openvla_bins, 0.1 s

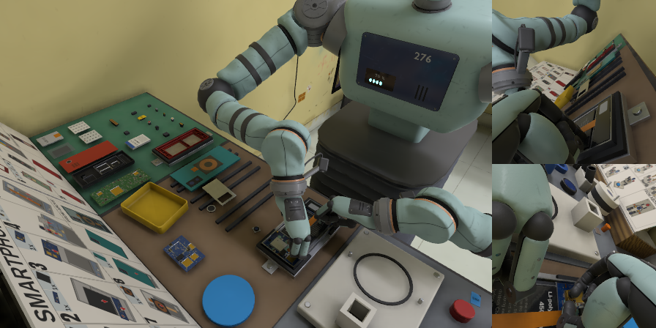R 94 161 616, -1 74 67, 12 67 -74, 1, tips 14 29 91, 15 49 91, 6 37 62. L 158 121 655, -42 55 72, 84 54 7, 0, tips 18 -37 67, 14 -42 105, 5 -37 62. Base. Camera 537, 1 -77 -64

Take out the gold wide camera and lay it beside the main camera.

128 129 126 128 128 128 5 128 128 128 128 128 128 128 128 128 128 128 128 128 128 128 0 128 128 128 128 128 128 128 128 128 128 128 128
